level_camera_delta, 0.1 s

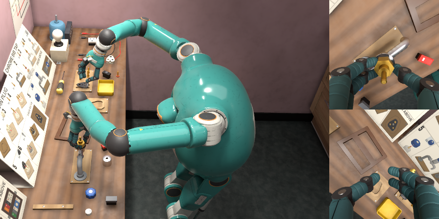R -268 1142 1488, -42 90 -8, -75 -30 59, 14, tips 0 -16 145, 12 15 147, -12 15 147. L -247 1250 1180, -1 100 0, 60 0 80, 22, tips 0 22 145, 12 -19 146, -12 -16 145. Base. Camera 1381, 6 66 75, 100 -8 0

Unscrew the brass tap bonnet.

R500500500500500500501t500500500i500501500m500501500 L498499500500447500485t500480492i500514495m500511496 B500500500
